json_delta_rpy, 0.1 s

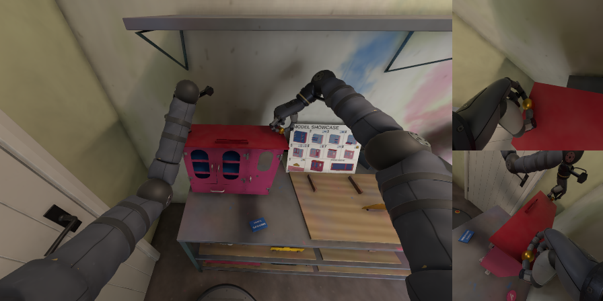R 656 -213 1197, -1 0 -100, -9 100 0, 11, tips 17 29 107, 18 64 108, 7 45 63, -10 43 56, -22 42 51. L 656 195 1196, -1 0 -100, -68 -73 1, 10, tips 18 -29 107, 18 -63 108, 7 -45 63, -10 -43 56, -22 -41 51. Base. Camera 133 2 1570, 73 2 -68, 3 -100 0

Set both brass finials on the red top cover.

{"right": {"position": {"x": -0.1, "y": 0.2, "z": -1.6}, "rotation": {"roll": 0.1, "pitch": -0.1, "yaw": 0.0}, "grip": 0.00}, "left": {"position": {"x": -0.1, "y": 0.3, "z": -1.5}, "grip": 0.00}}
